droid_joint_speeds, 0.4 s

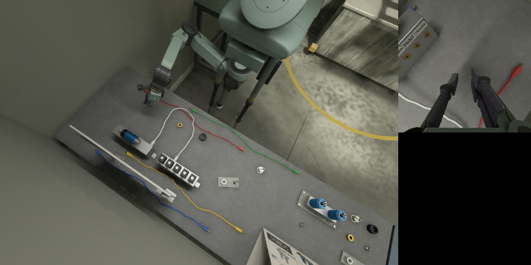R joints 98 104 -73 115 -92 85 72, 638 -320 83, 34 -28 -90, -77 -63 -10, 27. Torso joints 578. Base. Camera 941 140 968, -34 -14 -93, -54 84 7

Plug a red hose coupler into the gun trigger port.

[0.15, 0.03, -0.04, -0.21, 0.19, 0.21, 0.27, 0.77, 0.000, 0.000, 0.000, 0.000]
